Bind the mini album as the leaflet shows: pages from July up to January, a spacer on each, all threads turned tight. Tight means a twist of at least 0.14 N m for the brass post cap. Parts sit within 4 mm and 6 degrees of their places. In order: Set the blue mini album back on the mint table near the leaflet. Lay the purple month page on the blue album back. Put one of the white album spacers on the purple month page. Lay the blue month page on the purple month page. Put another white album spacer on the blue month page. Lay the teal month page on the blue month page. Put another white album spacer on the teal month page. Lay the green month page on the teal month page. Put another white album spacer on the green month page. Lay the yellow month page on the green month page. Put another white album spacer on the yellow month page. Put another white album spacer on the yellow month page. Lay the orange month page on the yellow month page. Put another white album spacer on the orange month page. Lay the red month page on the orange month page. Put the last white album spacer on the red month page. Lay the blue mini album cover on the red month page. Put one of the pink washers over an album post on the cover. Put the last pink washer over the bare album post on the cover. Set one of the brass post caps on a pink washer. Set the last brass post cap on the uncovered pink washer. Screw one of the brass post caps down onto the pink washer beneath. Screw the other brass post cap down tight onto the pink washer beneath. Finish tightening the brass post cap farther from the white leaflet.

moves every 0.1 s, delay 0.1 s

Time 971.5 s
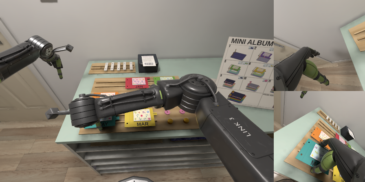C545 R460608321501600500495500600086t515499625i524600626m506598625r490541562l479540556e537558308 L386602392488599497541503409096t515510624i521401626m504396625r488396622l472398603e385552295 E506546

R521468504t500510501i499493502m500496501r500500497l500500498e517467503
R533472508e532467503
R543482511500501500500r500501498l500501498e540473501
R549492512e545485499
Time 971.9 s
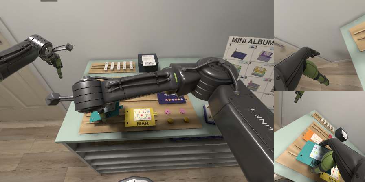C545 R468594323500600501495499600085t515499625i524601626m506597626r491540558l479540553e546545309 L386601392488599497541503409096t515510624i521401626m504396625r488396622l472398603e385551296 E506546

R550498512
R550498513m500496500r499501499l500501499
R550499513
R549499512
